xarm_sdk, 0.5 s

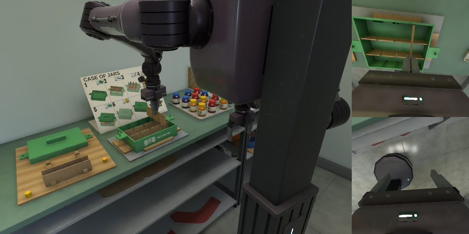R 285 -246 804, 0 0 -100, 0 -100 0, 110. L 507 87 923, 0 0 -100, 18 -98 -1, 2. Base. Camera -378 443 1349, 80 -42 -43, -48 -88 -4
right.set_servo_cartesian([285.2, -245.9, 803.8, 180.0, 0.2, 0.0])
right.set_gripper_position(850)
left.set_servo_cartesian([507.0, 86.6, 923.0, -179.7, 0.2, 10.4])
left.set_gripper_position(14)
base.move(0.0, 0.0, 0.0)

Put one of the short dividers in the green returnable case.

right.set_servo_cartesian([285.4, -245.3, 804.3, 179.9, 0.1, 0.0])
left.set_servo_cartesian([508.0, 81.9, 917.5, -180.1, 0.0, 10.1])
left.set_gripper_position(0)
